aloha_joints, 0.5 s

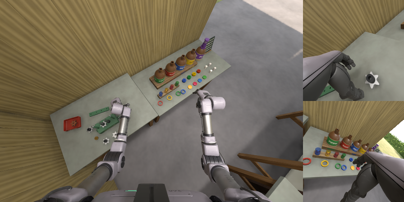R joints 5 15 100 13 -68 3, 514 -351 219, 0 0 -100, 100 0 0, 96, tips 15 -12 123, 26 105 124, 5 106 125, -16 106 122, -40 102 103. L joints 7 -5 71 -30 -49 43, 514 277 91, -1 0 -100, -87 -49 0, 69, tips 15 -4 124, 24 -89 125, 5 -89 125, -15 -89 122, -36 -86 110. Torso joints 706. Base. Camera 216 0 954, 36 0 -93, 0 -100 0
[0.127, -0.088, 1.241, -0.521, -0.850, 0.743, 0.72, 0.015, -0.004, 0.124, 0.024, -0.089, 0.125, 0.005, -0.089, 0.125, -0.015, -0.089, 0.122, -0.036, -0.086, 0.110, 0.093, 0.254, 1.747, 0.231, -1.189, 0.047, 1.00, 0.015, -0.012, 0.123, 0.026, 0.105, 0.124, 0.005, 0.106, 0.125, -0.016, 0.106, 0.122, -0.040, 0.102, 0.103, 0.706, 0.000, 0.000, 0.000]

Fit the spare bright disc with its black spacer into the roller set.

[0.197, -0.110, 1.007, -0.604, -0.690, 0.819, 0.72, 0.015, -0.004, 0.124, 0.024, -0.089, 0.125, 0.005, -0.089, 0.125, -0.014, -0.089, 0.122, -0.037, -0.089, 0.109, 0.094, 0.255, 1.747, 0.234, -1.189, 0.047, 1.00, 0.015, -0.012, 0.123, 0.026, 0.105, 0.124, 0.005, 0.106, 0.125, -0.016, 0.106, 0.122, -0.040, 0.102, 0.103, 0.706, 0.000, 0.000, 0.000]
